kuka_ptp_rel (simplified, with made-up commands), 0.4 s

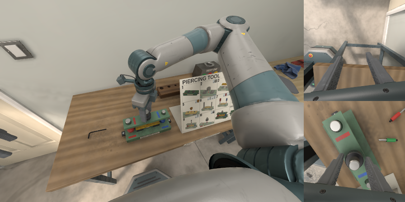R joints 103 28 -94 134 -80 83 -128, 402 -79 996, 0 0 -100, 80 -60 0, 55. L joints -29 98 32 124 97 -88 -40, 421 481 990, 0 0 -100, 98 21 0, 60. Torso joints 686. Base. Head -17 48. Camera 129 -21 1409, 63 -20 -75, -30 -96 0

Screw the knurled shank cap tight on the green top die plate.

R: PTP_REL {A1 0.04, A2 -0.09, A3 0.02, A4 -0.07, A5 0.14, A6 0.03, A7 -0.17}
R: GRIP(4.7)
